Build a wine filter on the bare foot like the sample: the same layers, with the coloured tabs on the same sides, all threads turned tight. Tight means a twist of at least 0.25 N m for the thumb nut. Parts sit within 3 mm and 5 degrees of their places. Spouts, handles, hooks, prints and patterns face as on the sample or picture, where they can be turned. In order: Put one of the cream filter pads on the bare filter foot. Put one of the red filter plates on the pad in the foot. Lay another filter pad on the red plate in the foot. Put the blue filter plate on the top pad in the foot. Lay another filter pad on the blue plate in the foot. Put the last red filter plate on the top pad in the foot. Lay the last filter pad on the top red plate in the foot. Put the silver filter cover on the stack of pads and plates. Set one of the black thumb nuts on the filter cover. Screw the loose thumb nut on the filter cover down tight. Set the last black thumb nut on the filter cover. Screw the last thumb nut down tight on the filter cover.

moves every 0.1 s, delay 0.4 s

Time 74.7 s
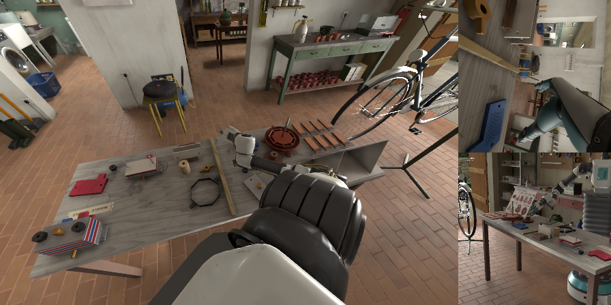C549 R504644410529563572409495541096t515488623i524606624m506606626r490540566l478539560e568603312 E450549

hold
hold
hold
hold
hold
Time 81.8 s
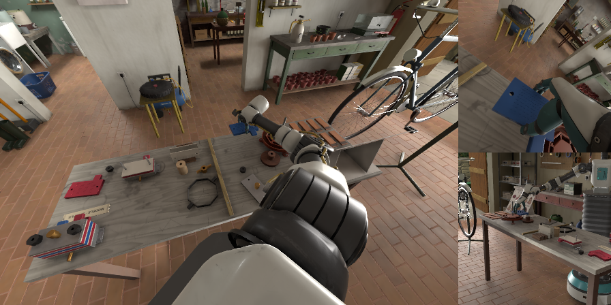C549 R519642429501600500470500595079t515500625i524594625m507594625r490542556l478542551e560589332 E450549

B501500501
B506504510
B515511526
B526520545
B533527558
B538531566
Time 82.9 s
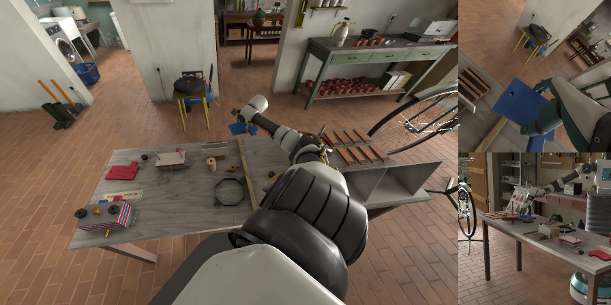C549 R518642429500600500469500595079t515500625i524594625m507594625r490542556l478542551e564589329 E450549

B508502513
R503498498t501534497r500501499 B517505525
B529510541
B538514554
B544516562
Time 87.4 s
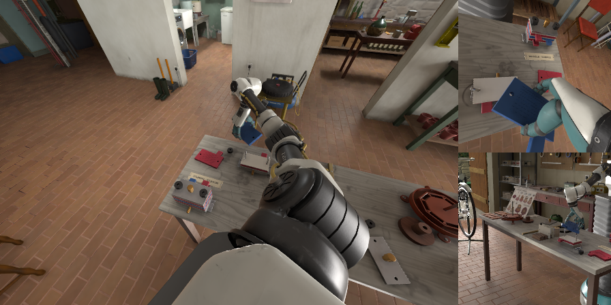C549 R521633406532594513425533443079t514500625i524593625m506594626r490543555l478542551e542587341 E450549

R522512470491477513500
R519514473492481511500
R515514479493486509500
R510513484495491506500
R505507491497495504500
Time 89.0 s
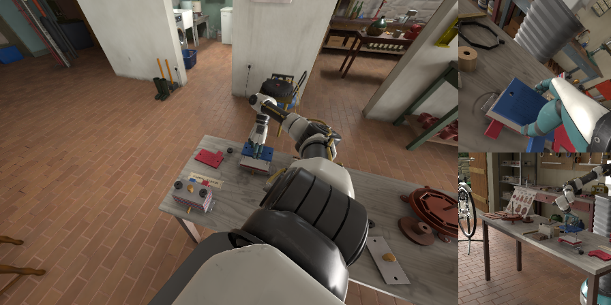C549 R534644385498600500468499405079t514500625i524593625m506594626r490543555l478542551e563580335 E450549

R500503498
R499504498
R499504499
R499505499
R500504499
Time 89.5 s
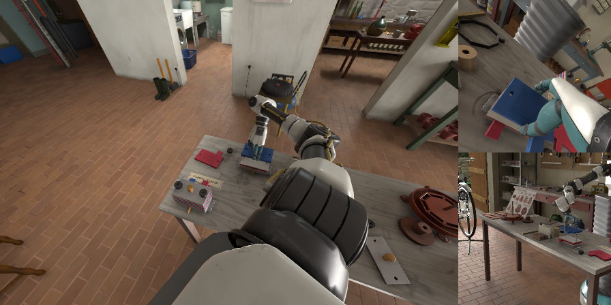C549 R534646384499600501467500405079t515499625i524593625m506593626r490543555l478542551e562581335 E450549

R499504498
R500504498
R499504498
R500504498
R499504498
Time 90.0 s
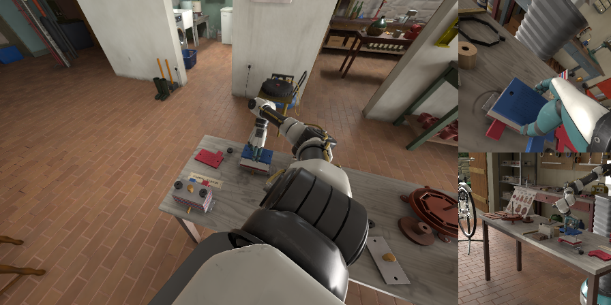C549 R534649384498600501467500405079t515499625i524593625m506593626r490543555l478542551e561584335 E450549

R500504498
R500504498t501535498m500483498
R500504498
R499504498
R499504499
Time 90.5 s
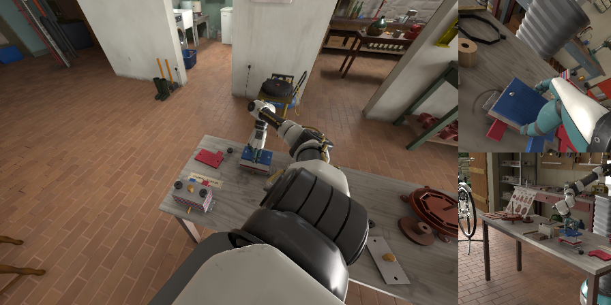C549 R534652384498600501467500405079t515499625i524593625m506593626r490543555l478542551e559586334 E450549

R499504499
R500504499
R500504498
R500504498
R499504498
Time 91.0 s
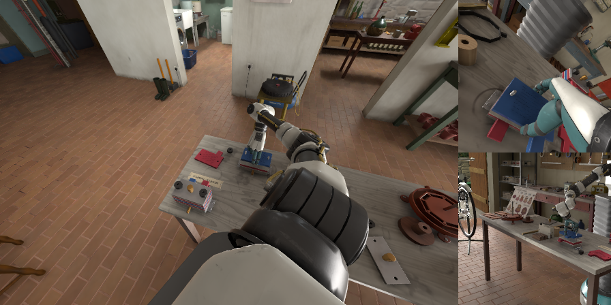C549 R534655384498600501467500405079t515499625i524593625m506593626r490543555l478542551e558588334 E450549

R499504498
R499504498
R500504498
R500504498
R500504498
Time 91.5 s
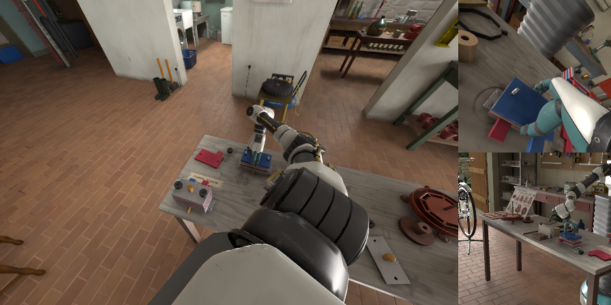C549 R534658384498600501467500405079t515499625i524593625m506593626r490543555l478542551e555590334 E450549

R499504498
R499502499
hold
hold
R500499498
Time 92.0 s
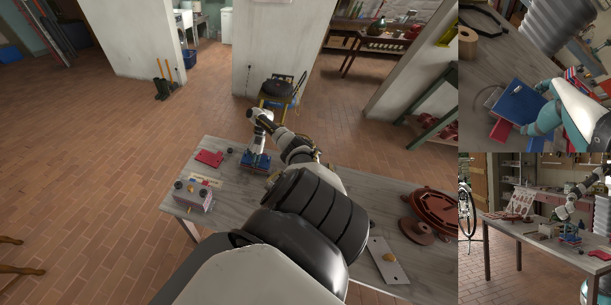C549 R534661384498600501467500405079t515499625i524593625m506593626r490543555l478542551e554592334 E450549

hold
Rt500526500i499486501m500487499
R500498498t500509501i500495501m500496500
Rt500499500i500501500m500501500
R500497498t500497500i500503500m500503500
Rt500496500i500505500m500505500
R499495498t501490498i500509499m500512499r500498504l501498503
R499493499t501492499m500510500r500499503l501497504
R499489499i500506499r500499506l500499504
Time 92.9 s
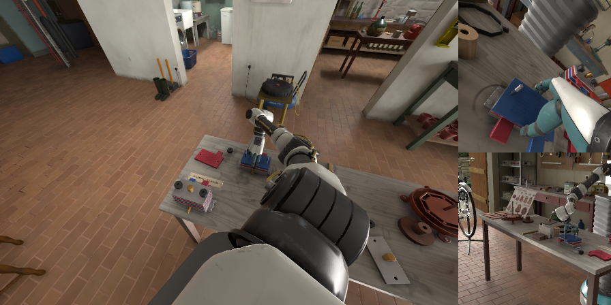C549 R534662385498600501467500405082t515497624i524594626m506594626r490543555l478542551e552593334 E450549

R500487498m500501500r500499504l500499502
R500485498l500500502
R500486498r500500502
R500489498t499501500r500500502l500500502
R500494498r500500502
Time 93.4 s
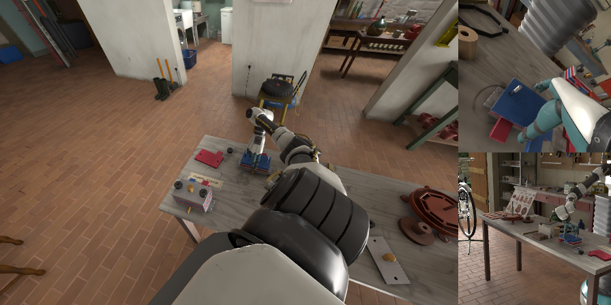C549 R534660385498600501467500405096t515487623i524604625m506606625r490541559l479540554e554592334 E450549

Rr500500502l501500502
Rr500500502
hold
R497495498500501499500l500499501
R494489498501503498500
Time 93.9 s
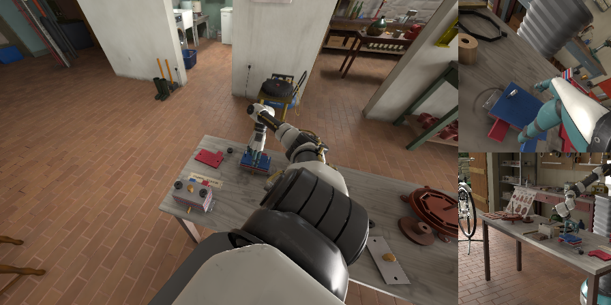C549 R534655384499600501467500405096t515487623i524606624m506606625r490540564l478540557e557588334 E450549

R485484500502507494500t500515501i500488501m500488500
R474482503504513489500
R465484506507519485500i500487500m500488500
R463485510510524482500t501506501i500488500m500488500
R467486513511527482500t500501498i500487500m500488500
R472488516512529483500t500502498i500488500m500488500
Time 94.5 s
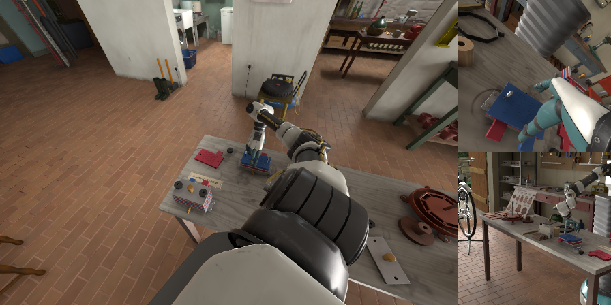C549 R533653384500600501465501406096t515489623i524605624m506606625r490540566l478539559e559587334 E450549

R478490519513529484500t500508499i500488500m500488500
R482491521515529485500t500511500i500488500m500488500
R487491522516530487500t500512500i500488500m500488500
R491491523517530489500t500511500i500495500m500489500
R495492524517530492500t500511500i500494500m500495500
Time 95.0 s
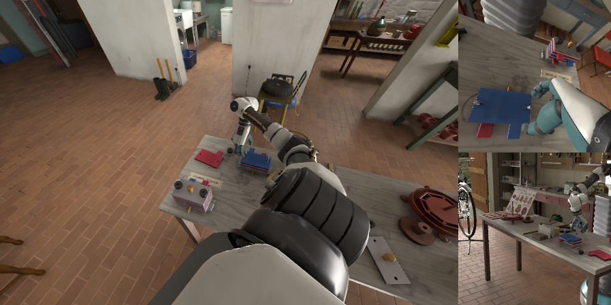C549 R519646390531595509436528429061t515505624i524580625m506582625r490540566l478539559e551592335 E450549

R499493525518530494500t500511500m500496500
R503494526520529496500t500502499i499497499m500497499
R506494527521529498500t501511497i499493498m500492497r500500498l501501499
R509495527521528501500t500503500i500498500m500498500r500499500l501500500
R512496527522528504500t501514497i499494499m500495498r500500498l500500499
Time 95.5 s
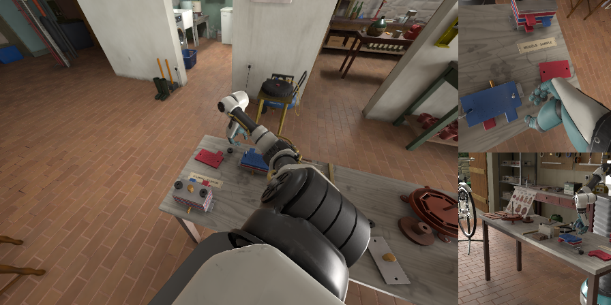C549 R514643400553584511421553470030t515520624i524566625m506565626r490540566l478539559e540598335 E450549

R516497527523527506500t499499501i500504501m500504501r500500501l500500501
R518499526523526509500m500504501
R519501525524524512500t499494502
R519504523524522514500
R516505521522519516500
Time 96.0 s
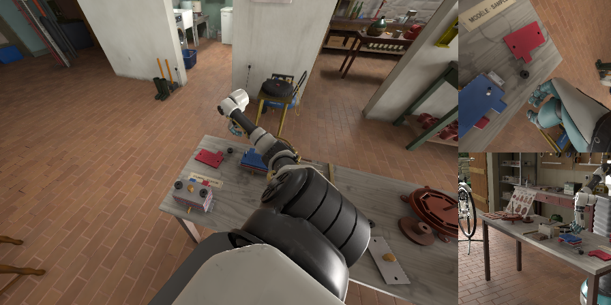C549 R516641413560579509422556527013t516532623i524559625m506559624r490540565l479539559e541598334 E450549

R512505519520516517500
R507504517517513515500
R502502514513509512500
R500500510508505508500
R499499504504502504500
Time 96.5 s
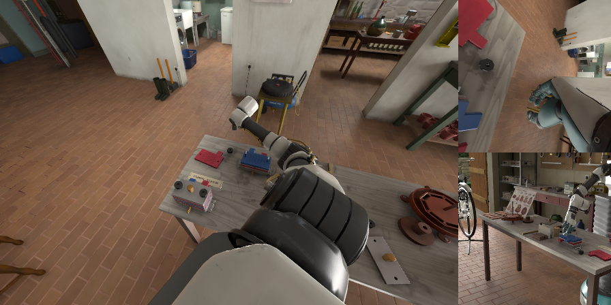C549 R524642427549585518437521575017t515531624i523563625m506563625r490540566l479539560e553596330 E450549

R499499500
hold
hold
R500498499
B502503494
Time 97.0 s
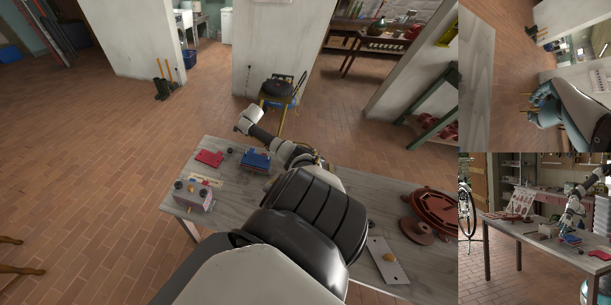C549 R526644434536589528446495584017t515530624i523563625m506563625r490540566l479539560e557597328 E450549

B506508483
B511514469
B516519457
B520524447
B524528438
B526532430
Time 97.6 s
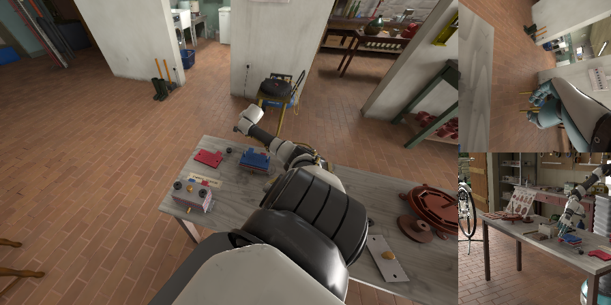C549 R525644434536589528446495584017t515530624i523563625m506563625r490540566l479539560e556597327 E450549

B529534424
B531535420
B532536418
B531536418
B530535420
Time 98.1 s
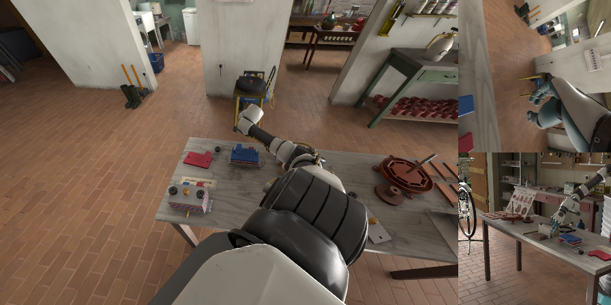C549 R525644434536589529446495584017t515530624i523563625m506563625r490540566l479539560e556597328 E450549

B529532425
B526529433
B522527440
B518522450
B514517462
